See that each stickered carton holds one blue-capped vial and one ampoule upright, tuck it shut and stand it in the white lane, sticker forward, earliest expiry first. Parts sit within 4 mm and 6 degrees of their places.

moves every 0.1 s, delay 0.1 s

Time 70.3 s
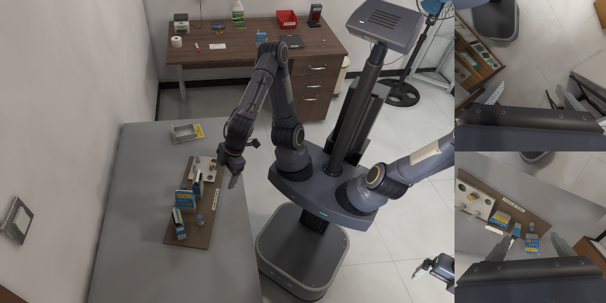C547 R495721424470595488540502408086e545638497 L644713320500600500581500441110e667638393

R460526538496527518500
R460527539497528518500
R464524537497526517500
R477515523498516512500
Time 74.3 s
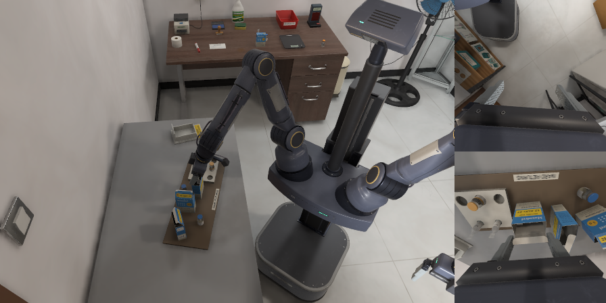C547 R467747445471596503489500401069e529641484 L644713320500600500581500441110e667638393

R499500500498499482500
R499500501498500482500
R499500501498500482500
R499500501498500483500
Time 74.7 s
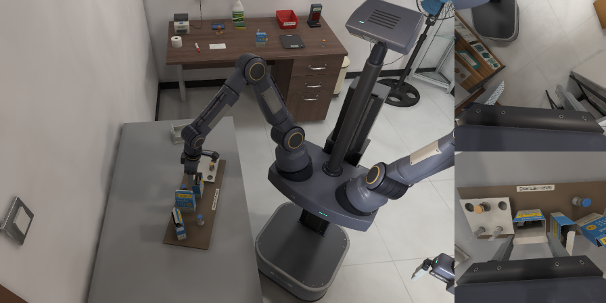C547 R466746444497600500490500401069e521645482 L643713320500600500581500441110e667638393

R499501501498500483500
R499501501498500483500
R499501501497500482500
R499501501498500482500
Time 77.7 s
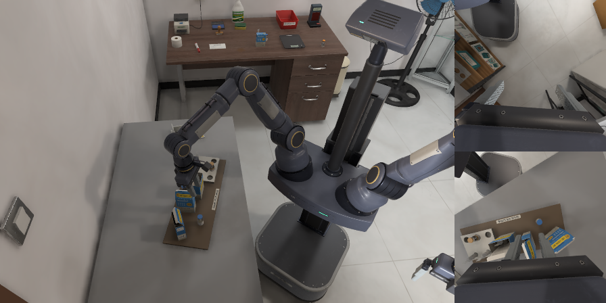C547 R474735413513599496467501406036e516648469 L644712320500600500581500441110e668638393

R505551484505510516500
R505549486505509515500
R503530492503505509500
hold
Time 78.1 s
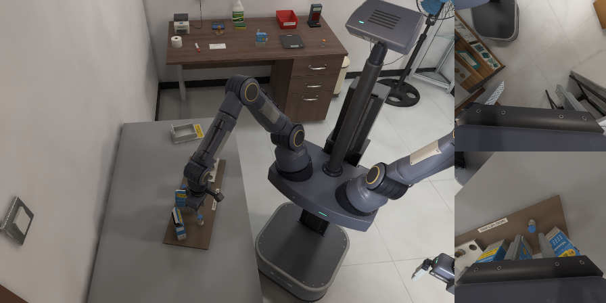C547 R476754406494600503456500410036e515651459 L644713320500600500581500441110e668638393

hold
hold
R499511500
R499521499
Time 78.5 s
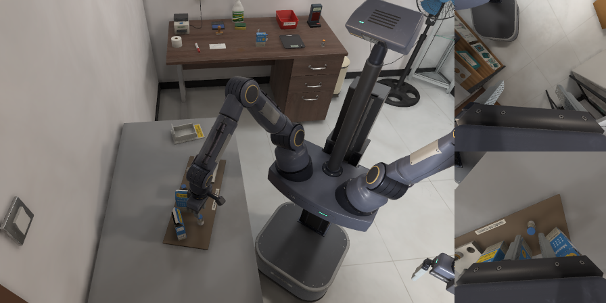C547 R476755407493600503456500410036e515651458 L644712320500600500581500441110e668638393

R499523500
R500516501
R500508502
hold
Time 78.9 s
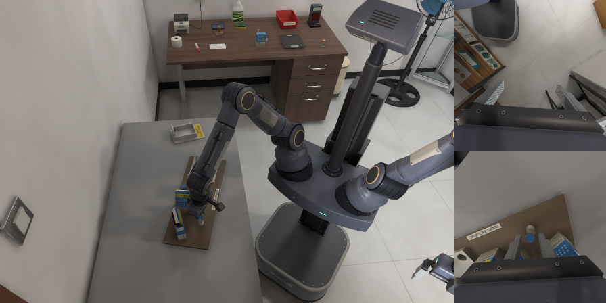C547 R475763406494600503456500410036e512654455 L644712320500600500581500441110e668638393

hold
R501499501500501500481
hold
R500500500500500500500
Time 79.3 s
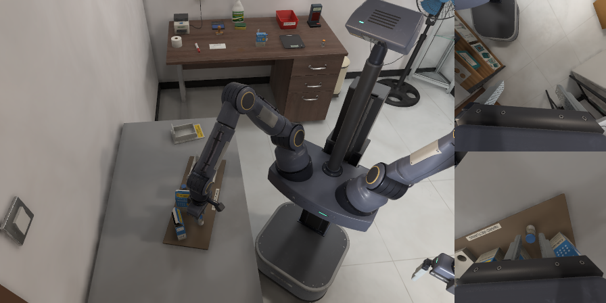C547 R476763406494600503455500411035e512654455 L644712320500600500581500441110e668638393

R500500500
hold
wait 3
R501487502
R500474503499498501500
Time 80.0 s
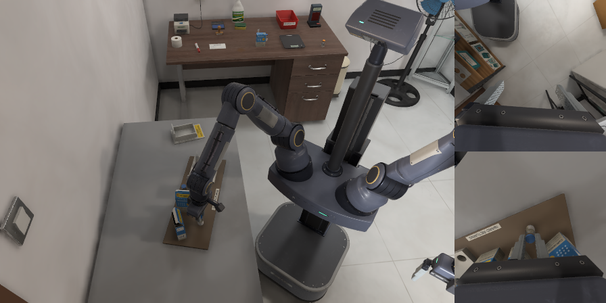C547 R475763406494600503455500411020e513653456 L644713320500600500581500441110e668638393

R499461506498496502500
R500452510497494502500
R500447512497493502500
R499450513497492502500
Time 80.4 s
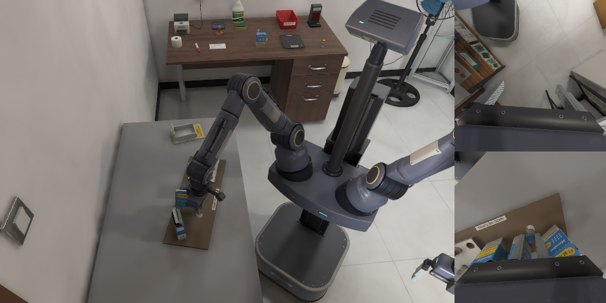C547 R475745409491600499462496408020e520646467 L644712320500600500581500441110e668638393

R498454516497492502500
R498458523496493502500
R498466534496493503500
R497476543496492503500
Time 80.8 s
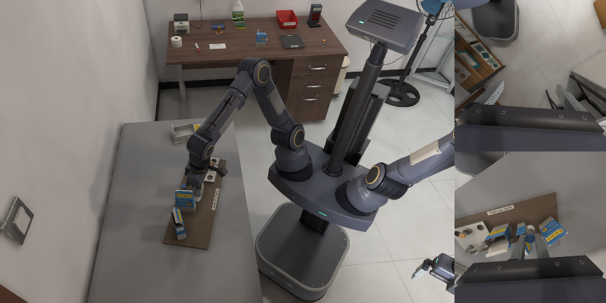C547 R474726417488599493472490405020e530640480 L644713320500600500581500441110e667638393

R497484546496492502500
R497493543497493501500
R497511540497493502500
R498525533497493502500
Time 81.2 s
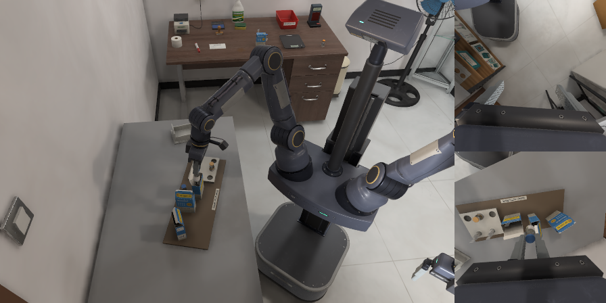C547 R473721433486598487482484403020e538638490 L644712320500600500581500441110e667638393

R499520520498496501500
R500507508
hold
hold
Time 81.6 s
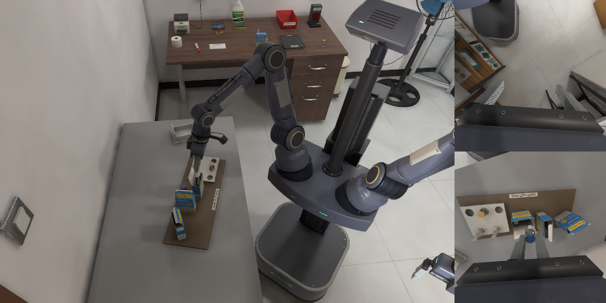C547 R473728442485597483489481402020e540638492 L643712320500600500581500441110e667638393

hold
R500508500
R499517499499499500500
R499523499
